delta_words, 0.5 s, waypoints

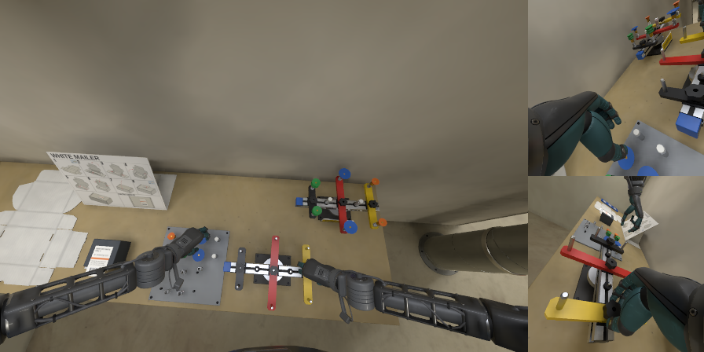R 169 814 -42, 1 100 1, -89 0 45, 24, tips 14 26 124, 24 67 126, 5 64 125, -10 43 56. L -241 778 60, 0 100 0, -53 0 -85, 37, tips 15 -21 124, 24 -73 126, 6 -73 125, -10 -40 66. Base. Camera 1797, 0 92 40, 100 0 0

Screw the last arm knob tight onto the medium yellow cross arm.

R left 1 near 2 cw 42 tipleft 1 close 15t507531489i497483495m500488495r500500500 L left 1 near 1 tipaway 0 close 1t500500500i500499499m500500500r500500500 B500500500
